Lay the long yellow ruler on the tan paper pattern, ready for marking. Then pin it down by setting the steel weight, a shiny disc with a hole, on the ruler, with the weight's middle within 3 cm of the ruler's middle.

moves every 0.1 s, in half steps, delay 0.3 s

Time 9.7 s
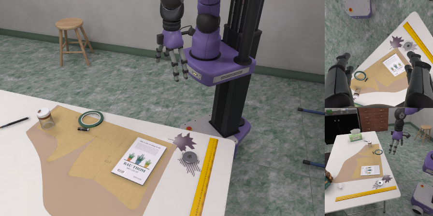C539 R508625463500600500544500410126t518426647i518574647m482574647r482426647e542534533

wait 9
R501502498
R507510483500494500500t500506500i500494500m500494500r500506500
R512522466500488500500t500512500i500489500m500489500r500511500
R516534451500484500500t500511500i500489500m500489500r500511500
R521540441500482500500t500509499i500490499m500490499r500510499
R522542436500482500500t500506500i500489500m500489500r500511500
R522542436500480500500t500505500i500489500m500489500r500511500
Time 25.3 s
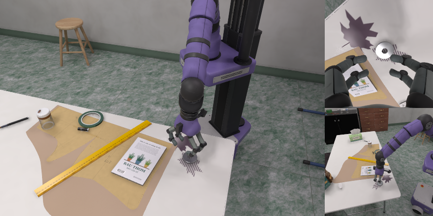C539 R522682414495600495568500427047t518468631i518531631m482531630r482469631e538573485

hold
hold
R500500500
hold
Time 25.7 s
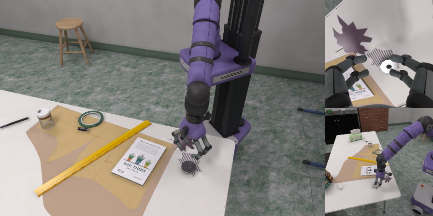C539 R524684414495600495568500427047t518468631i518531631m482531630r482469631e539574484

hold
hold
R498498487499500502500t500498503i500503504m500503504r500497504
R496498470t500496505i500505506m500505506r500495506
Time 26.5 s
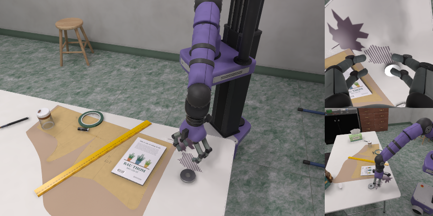C539 R523684410494600495568500427054t518465634i518535635m482535635r482465635e539576483

R495500474
R498500487
R500498494498500499500
R501500498
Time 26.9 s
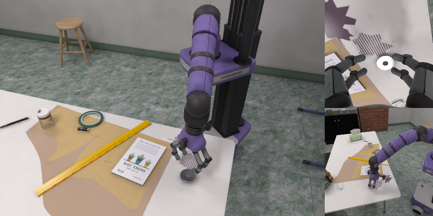C539 R522684400494600496568501427056t518464636i518536637m482536636r482464637e539586478

hold
hold
R497500482
R495498465
R496500470
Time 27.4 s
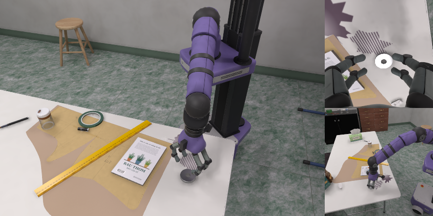C539 R521684399495600495568500427056t518464636i518536637m482536636r482464637e538589477

R498500485
R500498494
hold
hold
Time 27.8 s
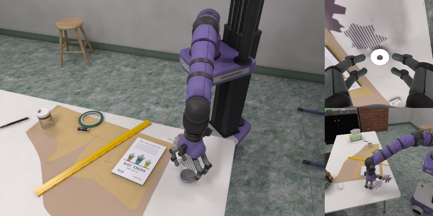C539 R521684394495600495568500427056t518464636i518536637m482536636r482464637e538596475

R500500500
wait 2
R499512502
R499526502
R499532502
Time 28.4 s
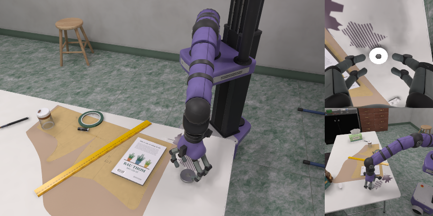C539 R521684393495600495568500427056t518464636i518536637m482536636r482464637e538598474

R499526502
R499522502
R500520500
hold
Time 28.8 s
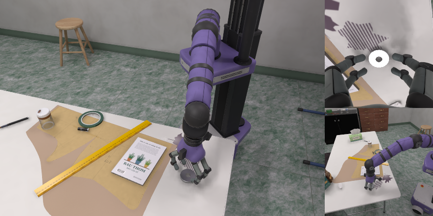C539 R521689393495600495568500427056t518464636i518536637m482536636r482464637e538600474

R502502501
hold
hold
R501500498
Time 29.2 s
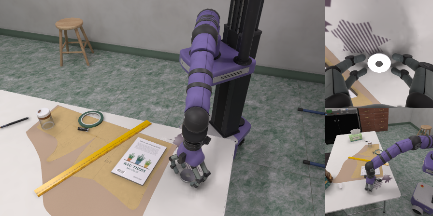C539 R520693393495600495568500427056t518464636i518536637m482536636r482464637e538602473

hold
R502500501t500506495i500495494m500495494r500505494
R502504501
R500504500i500496495m500495495r500504495
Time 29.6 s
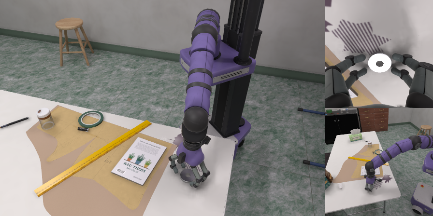C539 R520693393495600495568500427056t518464636i518536637m482536636r482464637e538602473

R500504500t500500499i500496499m500496499r500504499
R499502502i500496500m500495500r500505500
R498502501t500501500i500495500m500495500r500505500
Rt500502500i500495500m500495500r500505500
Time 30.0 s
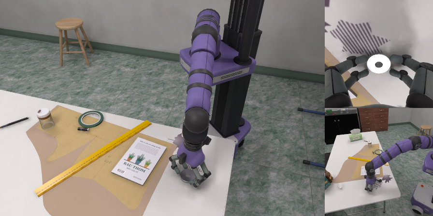C539 R521693393495600495568500427045t518470631i518531631m482531631r482469631e538603473

Rt500504500i500499500m500501500r500501500
Rt500506500m500501500
Rt500501500i500499499m500499500
R500500500t500502499i500493498m500493498r500506498
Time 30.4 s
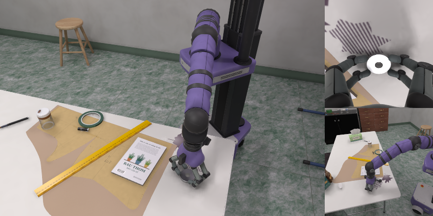C539 R520694393495600495568500427040t518471631i518527631m482527631r482473631e538603473

Rt500505497i500488495m500488496r500510496
Ri500489496m500490496
hold
Ri500490496
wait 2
R500496500
R500490500
R500474500
R498460501
R483448508i500489496m500489496
R465446515t500506497i500488495m500488495r500512495
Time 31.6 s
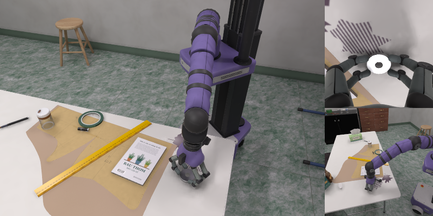C539 R520693393495600495568500427039t518472631i518527631m482527631r482473631e538602473

R438462526t500507497i500487495m500487495r500513495
R420482533i500486495m500486495
R404496537
R397498539r500514494
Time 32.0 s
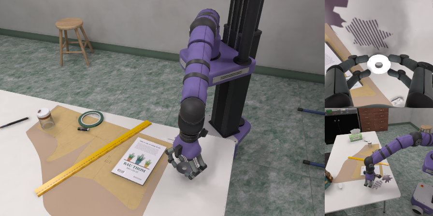C539 R516683395495600495568500427039t519472631i518527631m482527631r482473631e536595476

R399498540
R400498538
R404498537
R404500539
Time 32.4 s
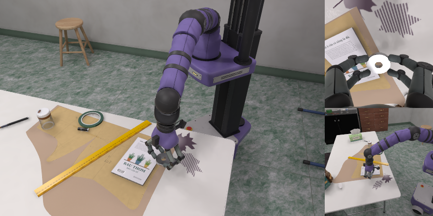C539 R497681402495600495568500427039t519472631i518527631m482527631r482473631e525591480

R404498539
R406498538
R407498536
R409502536
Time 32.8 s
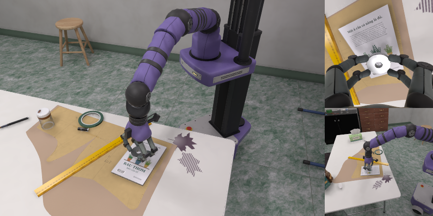C539 R475682411495600495568500427039t519472631i518527631m482527631r482473631e513593485

R415512534
R430522528
R451526519
R470526512
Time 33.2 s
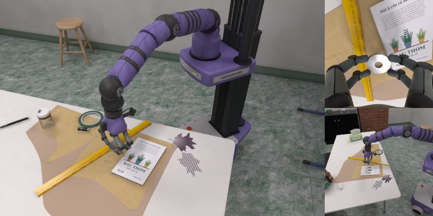C539 R454682419495600495568500427039t519472631i518527631m482527631r482473631e502600490

R486514506
R496504501
hold
hold
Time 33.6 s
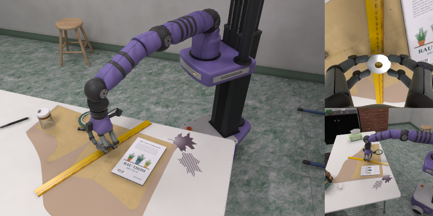C539 R442687424495600495568500427039t519472631i518527631m482526631r482473631e497611491

R500508500
R500516500
R502520501
R502518501
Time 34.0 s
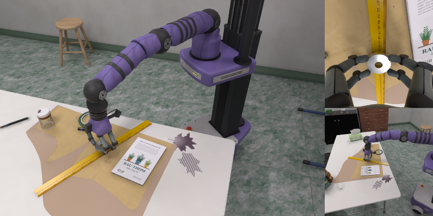C539 R442688424495600495568500427039t519472631i518527631m482526631r482473631e496613491

R502512501
R500506500
hold
hold
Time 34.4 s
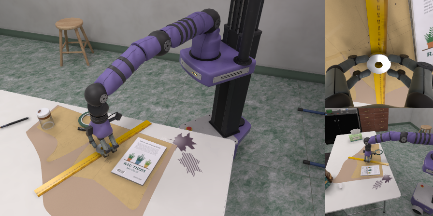C539 R442692424495600495568500427039t519472631i518527631m482526631r482473631e496615491

Rt500504498i500493497m500493497r500507497
Rt500500501i500499500m500499500r500501500
R500502500t500499500i500501500m500501500r500499500
Rt500498500i500502500m500502500r500498500
Rt500497500i500503500m500503500r500497500
Rt500497500i500503500m500504500r500497500
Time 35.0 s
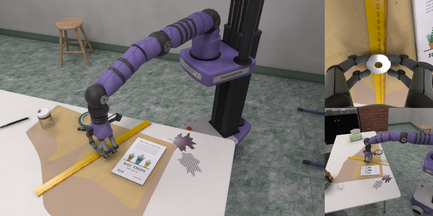C539 R442693424495600495568500427039t519472631i518527631m482526631r482473631e496616491

Rt500497501i500505501m500505501r500496501
Rt500498500i500503500
R500488500m500502500r500498500
R501472502
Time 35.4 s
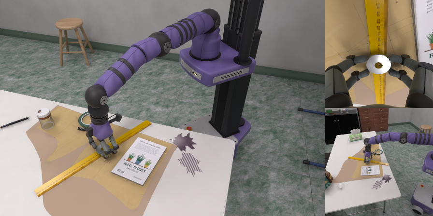C539 R442693424495600495568500427046t519468631i518530631m482530631r482470631e496616491

R503456505
R504446507
R511440512502500499500
R519436522
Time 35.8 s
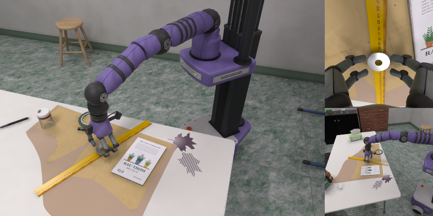C539 R442689424495600495568500427050t519467631i518532631m482533631r482467631e496613491

R526434532503500497500
R532436540504500495500e521404523
R538442542505500495500
R537446540505500495500
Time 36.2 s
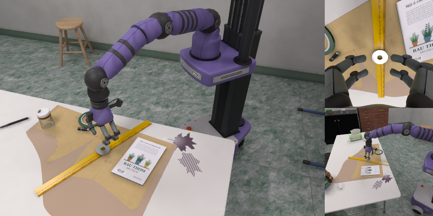C539 R445676428495600496568500427050t519467631i518532631m482533631r482467631e497598494

R528458533504500495500
R520470524503500497500
R513480514
R505492505502500499500
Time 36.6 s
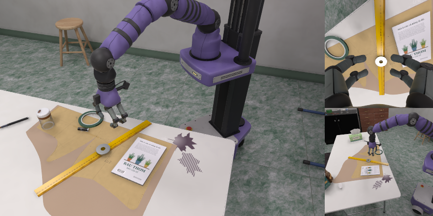C539 R452664437498600499568500427050t519467631i518532631m482533631r482467631e502579499

R499498502
R498500501
hold
hold
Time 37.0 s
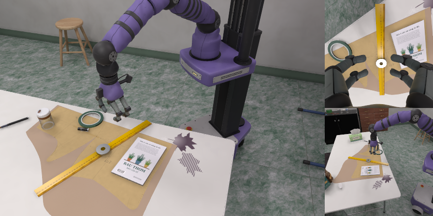C539 R455661439500600500568500427050t519467631i518532631m482533631r482467631e504573502

hold
hold
hold
hold
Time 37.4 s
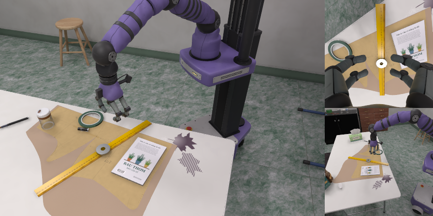C539 R454661439500600500568500427050t519467631i518532631m482533631r482467631e504574502

hold
hold
hold
hold
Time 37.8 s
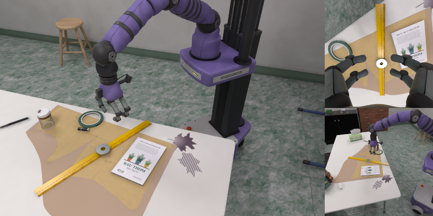C539 R454661439500600500568500427050t519467631i518532631m482533631r482467631e504574502

hold
hold
hold
hold
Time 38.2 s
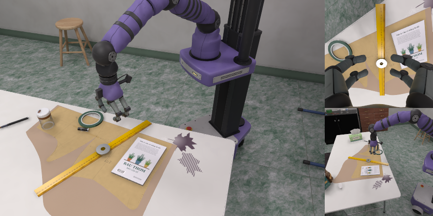C539 R454661439500600500568500427050t519467631i518532631m482533631r482467631e504574502

done
